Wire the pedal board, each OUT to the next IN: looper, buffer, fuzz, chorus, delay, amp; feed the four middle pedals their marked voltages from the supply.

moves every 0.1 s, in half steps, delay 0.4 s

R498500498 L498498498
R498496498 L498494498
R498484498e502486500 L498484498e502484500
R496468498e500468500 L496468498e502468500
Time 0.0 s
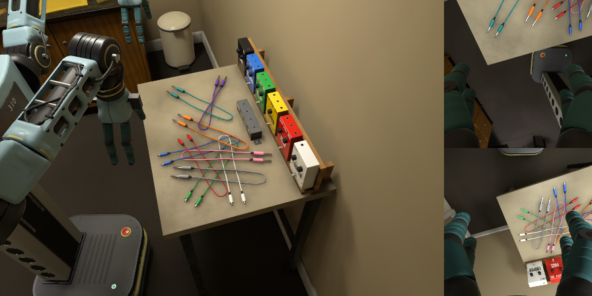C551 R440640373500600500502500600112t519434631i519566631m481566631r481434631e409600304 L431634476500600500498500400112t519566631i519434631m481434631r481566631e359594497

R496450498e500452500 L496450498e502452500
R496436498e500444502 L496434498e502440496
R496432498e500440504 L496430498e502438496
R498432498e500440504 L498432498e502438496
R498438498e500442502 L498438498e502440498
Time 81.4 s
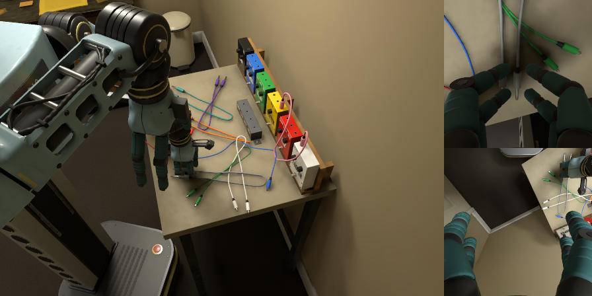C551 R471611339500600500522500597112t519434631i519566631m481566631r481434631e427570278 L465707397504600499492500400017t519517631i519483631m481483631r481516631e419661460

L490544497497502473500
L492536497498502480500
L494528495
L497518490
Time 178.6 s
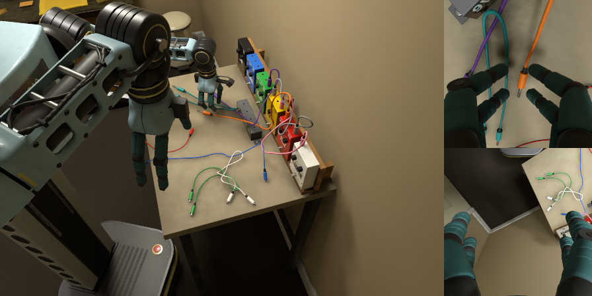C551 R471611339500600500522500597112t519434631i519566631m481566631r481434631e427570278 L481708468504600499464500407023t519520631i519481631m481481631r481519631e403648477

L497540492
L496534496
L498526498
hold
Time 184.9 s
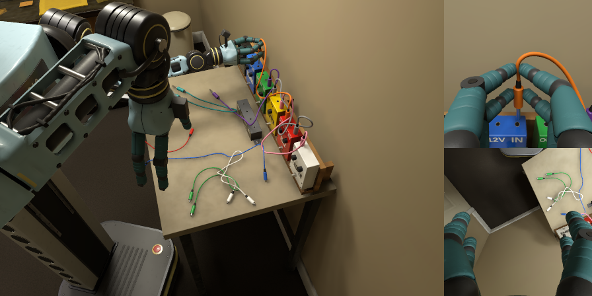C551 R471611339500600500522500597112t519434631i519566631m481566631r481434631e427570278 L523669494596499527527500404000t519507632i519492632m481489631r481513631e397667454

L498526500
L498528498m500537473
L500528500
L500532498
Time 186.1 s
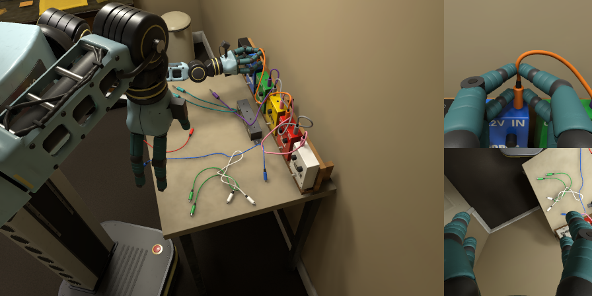C551 R470611338500600500522500597112t519434631i519566631m481566631r481434631e427570278 L522679494596497527527501404000t518507632i519492632m481489631r481512631e398663461

hold
L500510500
L498504500
L498500500
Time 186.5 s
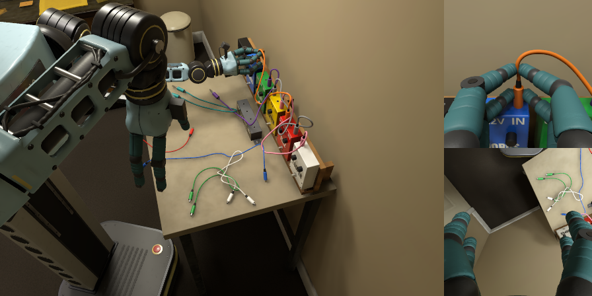C551 R470610338500600500522500597112t519434631i519566631m481566631r481434631e427570278 L522679494596497527527501404000t518507632i519492632m481489631r481512631e398663461

L498498500
L498498498
hold
L498498498
hold
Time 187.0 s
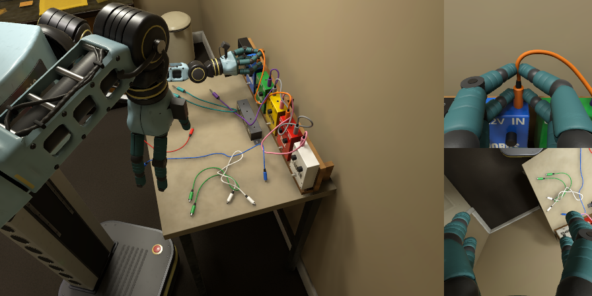C551 R470611339500600500522500597112t519434631i519566631m481566631r481434631e427570278 L522679494596498527527501404000t518507632i519492632m481489631r481512631e397663460

hold
Lt500475484i500536474m500534477r500466478
Lt500489492i500520487m500519489r500480489
L498500498t500506498i500497497m500499498r500499498
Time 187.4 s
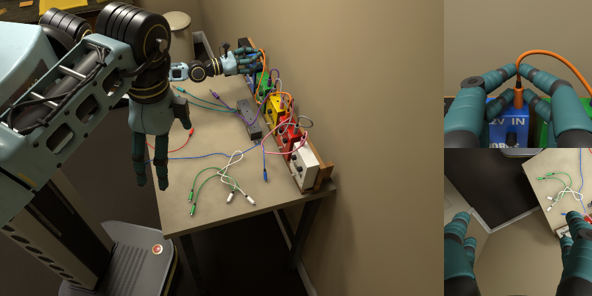C551 R471611339500600500522500597112t519434631i519566631m481566631r481434631e427570278 L522679494596498527527501404000t518507632i519492632m481489631r481512631e397663460

Lt500511499i500489499m500492500r500506500
Lt500512501i500487501m500491501r500507501
Lt500509501m500492501r500507501
Lt500503501i500495501m500497501r500503501
Li500499500
Lt500499500m500501500
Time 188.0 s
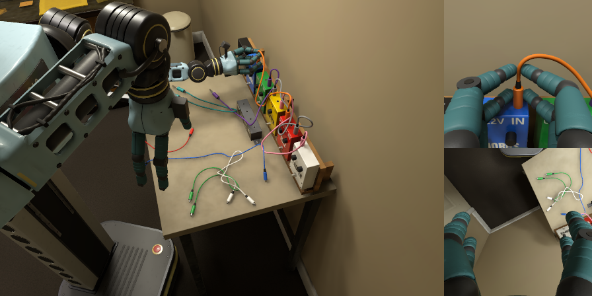C551 R471611339500600500522500597112t519434631i519566631m481566631r481434631e427570278 L522679494596498527527501404011t519515630i519487630m481485630r481515630e397663460

Lr500499500
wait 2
L477494493500500502500
L455490489499502506500
L443488488496506518500
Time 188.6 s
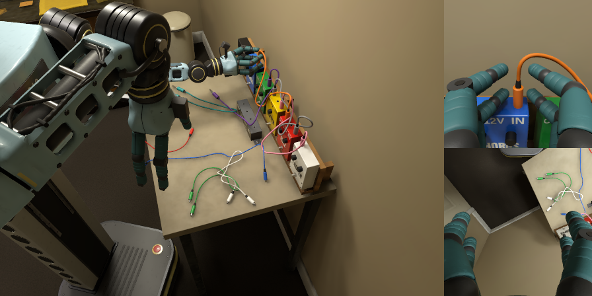C551 R471611339500600500522500597112t519434631i519566631m481566631r481434631e426570278 L522679494596498527527501404023t519520631i519481631m481481631r481519631e397663460

L443486490492510531500
L447486492492514539500e461510467
L448488494491516545500e470502485
L448492496491516547500e471488507
L446494496491514547500e475478525
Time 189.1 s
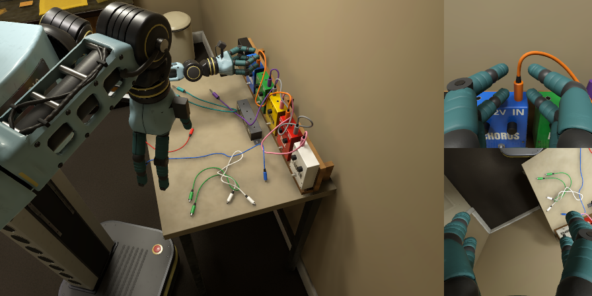C551 R471611339500600500522500597112t519434631i519566631m481566631r481434631e426570278 L517678493597504525525501403023t519520631i519481631m481481631r481519631e390665456

L446496496493514547500e475470540
L446498496494516550500e480462550
L446500496494516550500
L446502496496518550500
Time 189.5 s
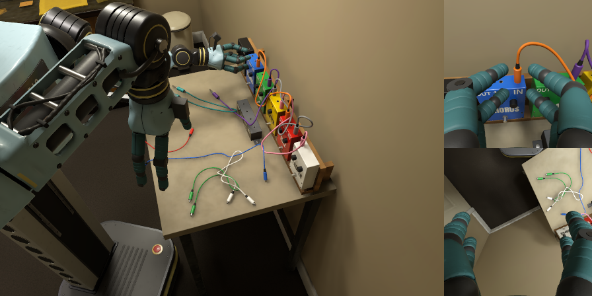C551 R471611339500600500522500597112t519434631i519566631m481566631r481434631e427570278 L509677491594528516517501401023t519520631i519481631m481481631r481519631e385664455

L444504496497518548500
L442506496499518548500
L440508495499518548500
L438510497501520548500
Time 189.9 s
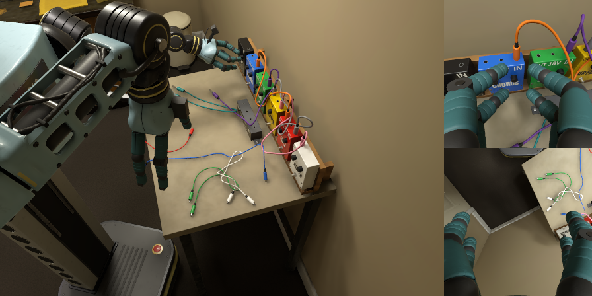C551 R470611339500600500522500597112t519434631i519566631m481566631r481434631e427570278 L500678491585553508509501400023t519520631i519481631m481481631r481519631e382658462

L434514497503520549500
L430518498503522547500
L426522498505522547500
L422526499505524547500
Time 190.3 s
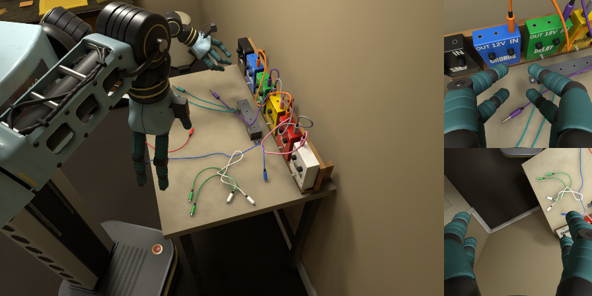C551 R471611339500600500522500597112t519434631i519566631m481566631r481434631e427570278 L491680490568573500499501400023t519520631i519481631m481481631r481519631e380651470

L415532501507526545500
L409538502507528543500e487482507
L401548503509530541500e481502490
L397558503512532540500e476510481
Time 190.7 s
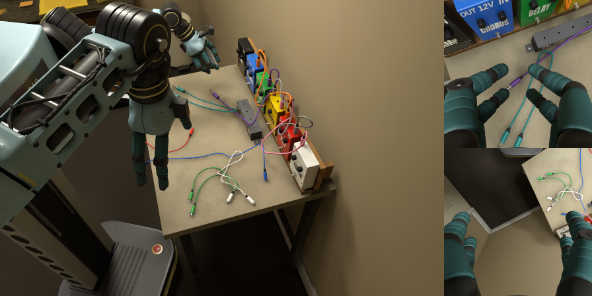C551 R471611339500600500522500597112t519434631i519566631m481566631r481434631e427570278 L479683490548588495487501401023t519520631i519481631m481481631r481519631e379644475

L397574503512534536500e473518473
L407584504513534532500e475520471
L427584502509530525500
L452574499508524519500
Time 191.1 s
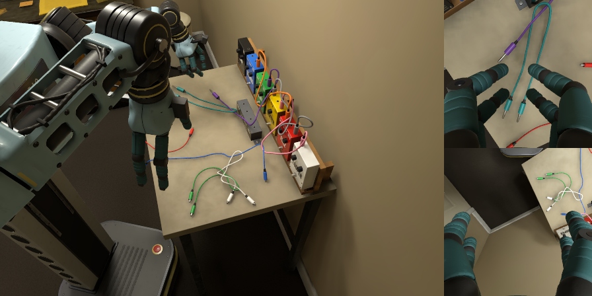C551 R471611339500600500522500597112t519434631i519566631m481566631r481434631e427570278 L465690491525597493472501404023t519520631i519481631m481481631r481519631e376643474

L472550497505516513500
L486528496
L494510499502504502500
hold
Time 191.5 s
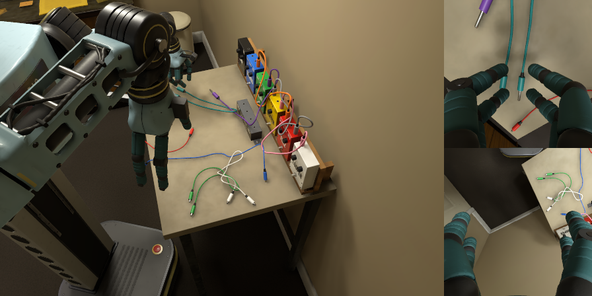C551 R470611339500600500522500597112t519434631i519566631m481566631r481434631e427570278 L451702491508600496456500410023t519520631i519481631m481481631r481519631e373645470

hold
hold
L498518498
L496536498
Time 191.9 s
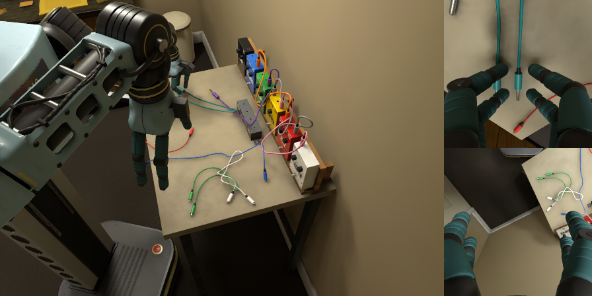C551 R471611339500600500522500597112t519434631i519566631m481566631r481434631e427570278 L448707491504600498451500413023t519520631i519481631m481481631r481519631e373646470

L496550498
L496552498
L498544498
L498532498
L498520498
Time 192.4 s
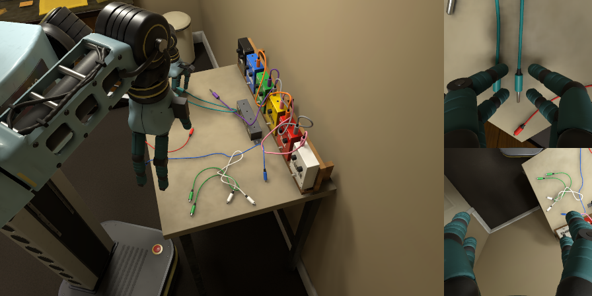C551 R471611339500600500522500597112t519434631i519566631m481566631r481434631e427570278 L448711491504600498451500413023t519520631i519481631m481481631r481519631e374647470

hold
Lr500501500
Lt500495500i500505500m500505500r500495500
L498502500
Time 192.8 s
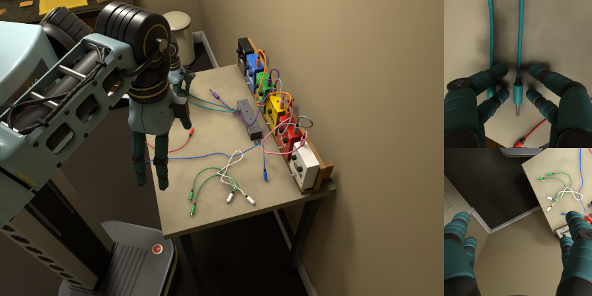C551 R471611339500600500522500597112t519434631i519566631m481566631r481434631e427570278 L448718491504600498451500413023t519520631i519481631m481481631r481519631e375648469

Lt500495500m500505500
Lt500495500i500505500m500506500r500495500
Lt500495500i500505500m500505500r500495500
Lt500495500m500506500r500495500
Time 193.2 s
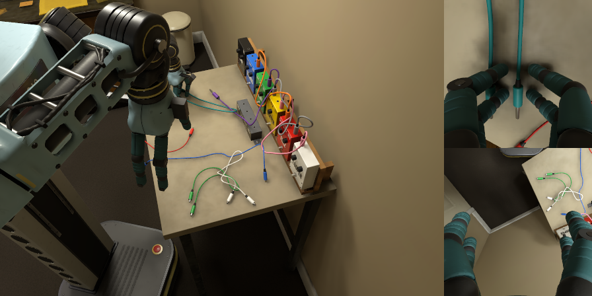C551 R470611339500600500522500597112t519434631i519566631m481566631r481434631e427570278 L448718491504600498451500413018t519517631i519483631m481482631r481518631e375648469

Lt500495500i500505500m500506500r500494500
Lt500495500i500505500m500501499r500499499
Lt500495500i500505500m500500499
Lt500494500i500505500
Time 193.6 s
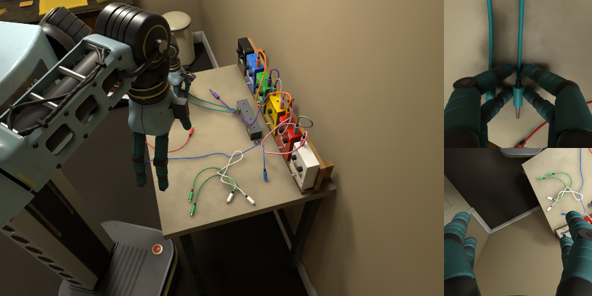C551 R470611339500600500522500597112t519434631i519566631m481566631r481434631e427570278 L448718491504600498451500413007t519511631i519488631m481487631r481515631e375648469

Lt500493500i500506500
Lt500495499i500507499r500500501
Lt500494497i500507497m500504499r500497499
Lt500489495i500514494m500511497r500490497
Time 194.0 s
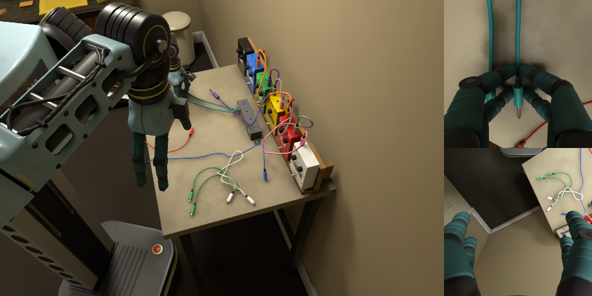C551 R471611339500600500522500597112t519434631i519566631m481566631r481434631e427570278 L448718491504600498451500413000t519507632i519491632m481487631r481514631e375648469

Lt500485492i500519490m500517493r500484493
Lt500484492i500521489m500517492r500483493
Lr500483493
hold
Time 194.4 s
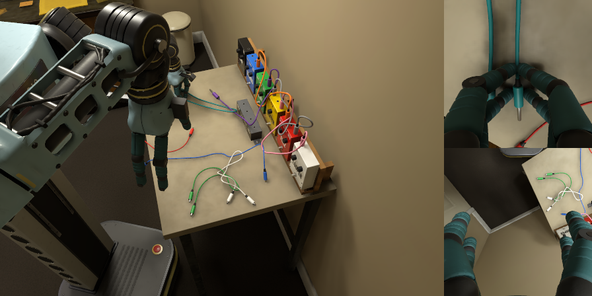C551 R470611339500600500522500597112t519434631i519566631m481566631r481434631e427570278 L448718491504600498451500413000t519506633i519491633m481487631r481514631e375648469

Lm500516493
hold
hold
L498484500498496498500t500482490i500525486m500521490r500479490
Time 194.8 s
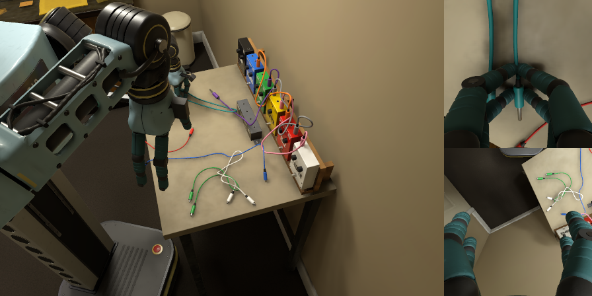C551 R470611339500600500522500597112t519434631i519566631m481566631r481434631e427570278 L448718491504600498451500413000t519506633i519492633m481489631r481513631e375648469

L500464500496488496500t500481490i500526485m500522489r500478489
L506434501495476489500
L514408500494466483500
L527390497492460479500r500477489
L541382493493458475500
L560380489491460471500
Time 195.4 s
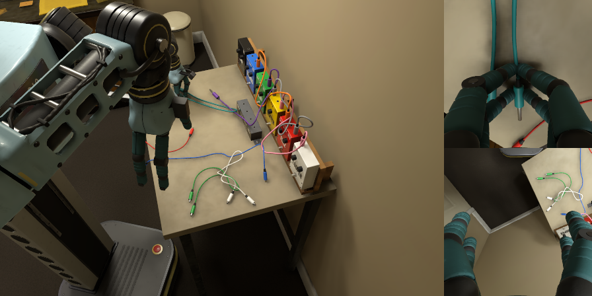C551 R471611339500600500522500597112t519434631i519566631m481566631r481434631e427570278 L449714491506600497456500410000t519505632i519492633m481489631r481513631e373648468

L574384484492462467500i500526485e524516499
L587392482494468461500e530520499
L593402478495474457500e535524496
L595416476497478453500e533528490
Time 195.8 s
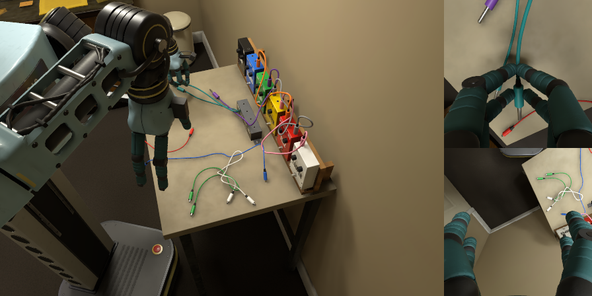C551 R470611339500600500522500597112t519434631i519566631m481566631r481434631e427570278 L455696491520598496476501403000t519504632i519492632m481489631r481513631e373650466

L595428476498482449500
L591440478500484450500
L589450480500486448500
L585458481502488448500
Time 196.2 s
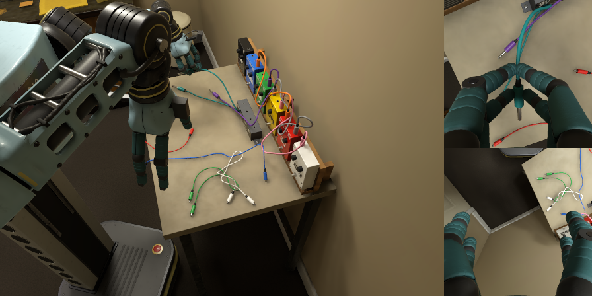C551 R471611339500600500522500597112t519434631i519566631m481566631r481434631e427570278 L470681488541591498492501400000t519504632i519492632m481489631r481513631e378653466

L580464483502488448500
L576470482504490448500
L574476484506490446500r500478489
L572482484506488446500
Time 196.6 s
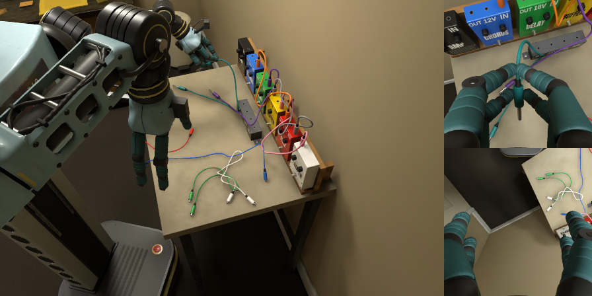C551 R471611339500600500522500597112t519434631i519566631m481566631r481434631e427570278 L485672485564577502501502400000t519504632i519492632m481489631r481513631e382658462

L570488486508488447500
L568492487508488449500
L566496487510488449500
L564500489510488449500
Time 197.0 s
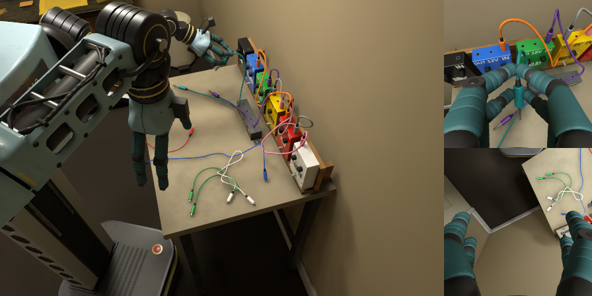C551 R471611339500600500522500597112t519434631i519566631m481566631r481434631e427570278 L498668483582556508508503400000t519504632i519492632m481489631r481513631e386664454

L563502491512488449500
L563506493512488449500
L563510497512488451500
L560516501511488453500
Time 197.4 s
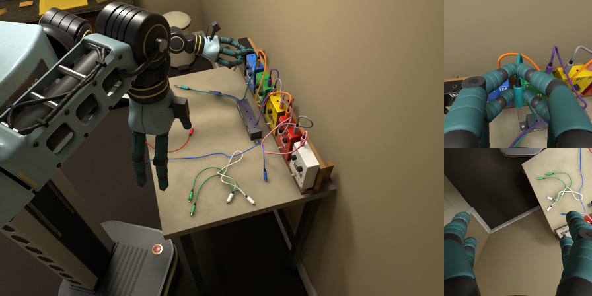C551 R471611339500600500522500597112t519434631i519566631m481566631r481434631e427570278 L510666482594531516515504401000t518504632i519492632m481489631r481513631e390670444

L552520504513488457500
L534516504510490469500
hold
hold
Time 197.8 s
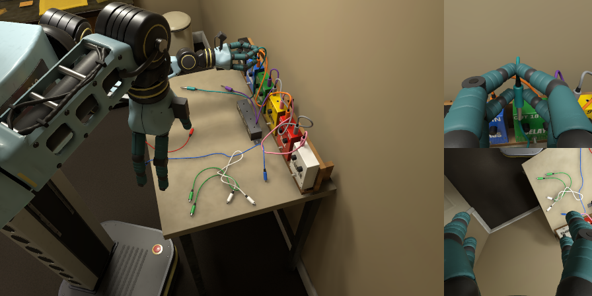C551 R471611339500600500522500597112t519434631i519566631m481566631r481434631e427570278 L520667481597504522522505403000t518504632i519492632m481489631r481513631e395671442

hold
hold
hold
L500508500t500480488i500530481m500526485r500474486
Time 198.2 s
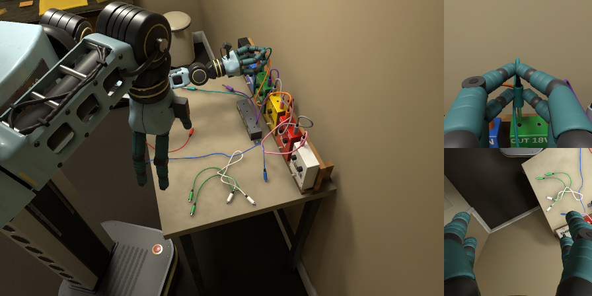C551 R471611339500600500522500597112t519434631i519566631m481566631r481434631e427570278 L525669482596490526527505404000t518504632i519492632m481489631r481513631e398670447

L500516502500500502500t500474482i500539471m500535476r500464477
L498520502t500473481i500540469m500536474r500463475
L498520502
L498522500
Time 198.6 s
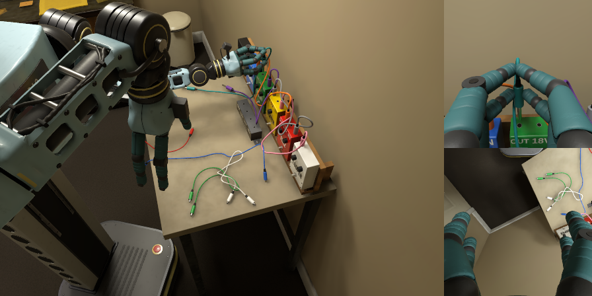C551 R471611339500600500522500597112t519434631i519566631m481566631r481434631e427570278 L525669482596490526527505404000t519503632i519492632m481489631r481513631e398670447

L498526498
L498528500
L498530500
L500532500
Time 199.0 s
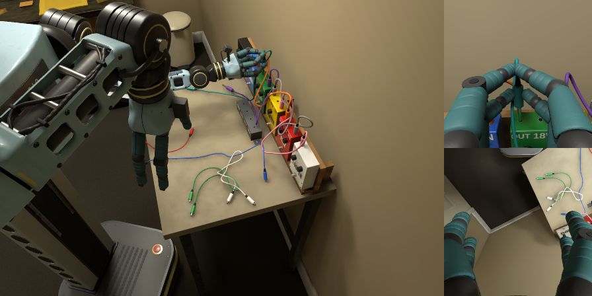C551 R471611339500600500522500597112t519434631i519566631m481566631r481434631e427570278 L525673482596491526527505404000t519502630i519493632m481490631r481512631e399669448

L502536500
L502532500
L504532500
L504532502m500537474
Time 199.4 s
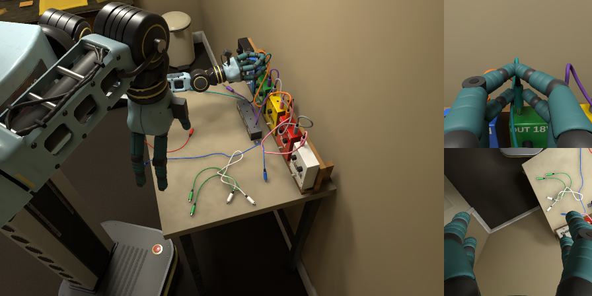C551 R470610338500600500522500597112t519434631i519566631m481566631r481434631e427570278 L525676482596490527527505404000t519502630i519493632m481490631r481512631e399668450

L504534502
hold
L504522502
hold
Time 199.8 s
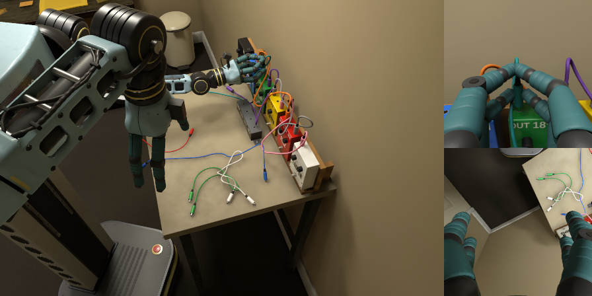C551 R470610338500600500522500597112t519434631i519566631m481566631r481434631e427570278 L525678482596489527527506404000t519502630i519493632m481489631r481512630e400668452

hold
hold
L502510500
L500504500
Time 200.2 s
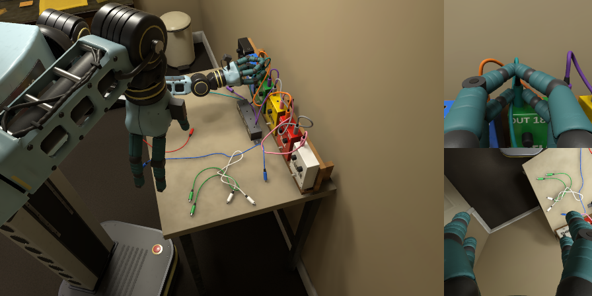C551 R470610338500600500522500597112t519434631i519566631m481566631r481434631e427570278 L525679482596489527527506404000t519502630i519493632m481489631r481512631e400668452

L498500500
L498498500
hold
L500498500
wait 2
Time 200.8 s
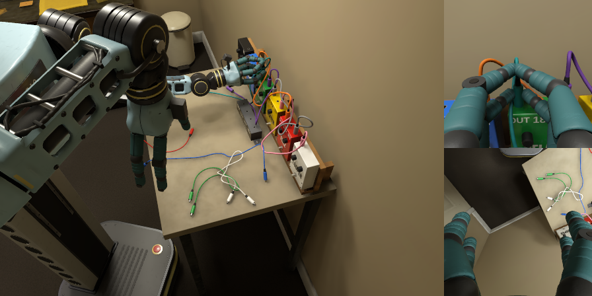C551 R470611338500600500522500597112t519434631i519566631m481566631r481434631e427570278 L525679482596490527527505404000t519502630i519493632m481489631r481512631e399668451

Lt500475483m500536474
Lt500484489i500530479m500528483r500472483
Lt500502497i500508493m500508495r500491495
Lt500515500i500490498m500493500r500505500
Lt500517501i500488500m500491501r500507501
L498500498t500513502m500491501r500507501
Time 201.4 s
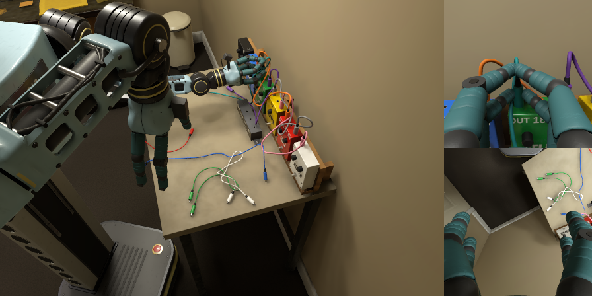C551 R470610339500600500522500597112t519434631i519566631m481566631r481434631e427570278 L525679482596491526527505404000t519502630i519493632m481489631r481512631e399668451

Lt500506501i500493501m500492501
Lt500501500m500493500r500503500
Lm500495500
L498498500m500496501
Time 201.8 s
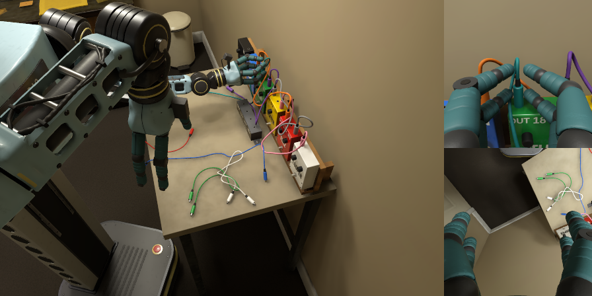C551 R471611339500600500522500597112t519434631i519566631m481566631r481434631e427570278 L525679482596491526527505404018t519518631i519484631m481484631r481518631e399668451

Lm500498501
Lm500502500r500499500
Lm500504500
hold
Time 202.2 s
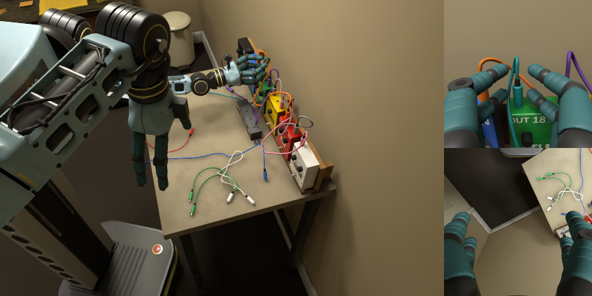C551 R471611339500600500522500597112t519434631i519566631m481566631r481434631e427570278 L525679482596491527527505404022t519519631i519481631m481478631r481520631e399668451

hold
hold
hold
L475494493500500502500
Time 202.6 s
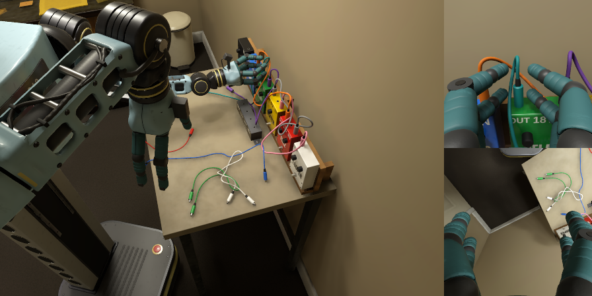C551 R471611339500600500522500597112t519434631i519566631m481566631r481434631e427570278 L525679482596491526527505404022t519519631i519481631m481480631r481519631e399668451

L453490489497502508500
L443486490494506519500
L446484494490510531500
L454486499489514541500e462502480
L460490502491516545500e475498493
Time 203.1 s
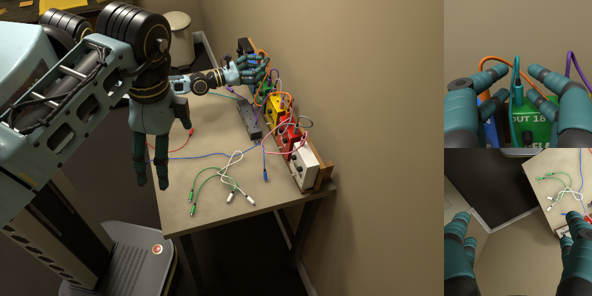C551 R471611339500600500522500597112t519434631i519566631m481566631r481434631e427570278 L523679481596493526527505404022t519519631i519481631m481481631r481519631e396669450

L463492504491516547500e483492512
L463494508491516547500e489486529
L465496510493516547500e495478548
L466500512495518548500
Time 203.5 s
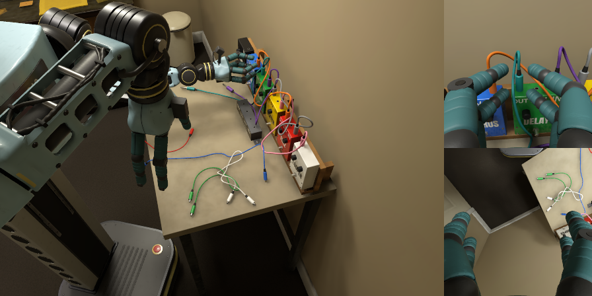C551 R470611339500600500522500597112t519434631i519566631m481566631r481434631e427570278 L515677481597513520519505402022t519519631i519481631m481481631r481519631e389669446

L468502515495518548500
L470506519497520548500
L471508521497522548500
L473512525499524546500
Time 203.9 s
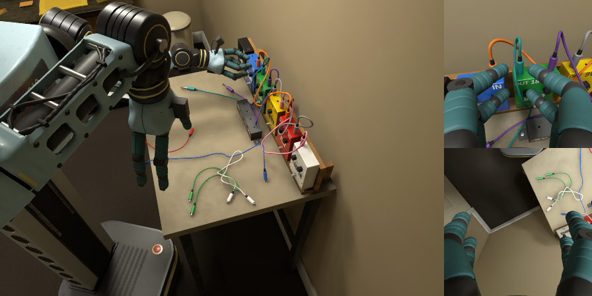C551 R471611339500600500522500597112t519434631i519566631m481566631r481434631e427570278 L510678482592538510509504401022t519519631i519481631m481481631r481519631e387666452

L477516528501526544500
L481520530503528543500
L483524530503530543500
L484528532505532541500
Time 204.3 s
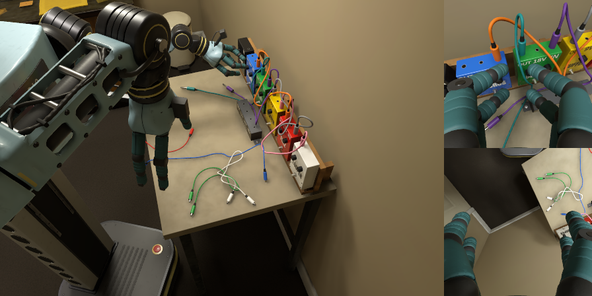C551 R471611339500600500522500597112t519434631i519566631m481566631r481434631e427570278 L505680485580561499497503400022t519519631i519481631m481481631r481519631e389659464

L488530531508534537500
L490534531508536535500
L493536529511540531500
L493540529511542527500
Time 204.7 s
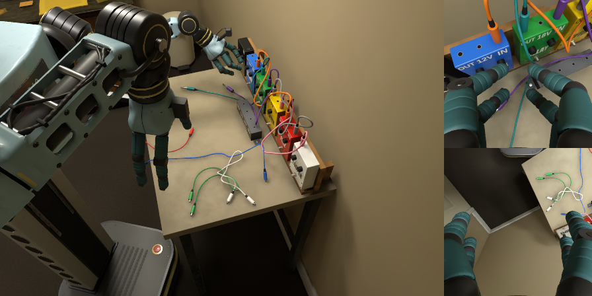C551 R471611339500600500522500597112t519434631i519566631m481566631r481434631e426570278 L502685490563577489480502402022t519519631i519481631m481481631r481519631e395651474

L493542527511544523500
L493544523512544521500
L494546519512546519500
L496548516512546517500
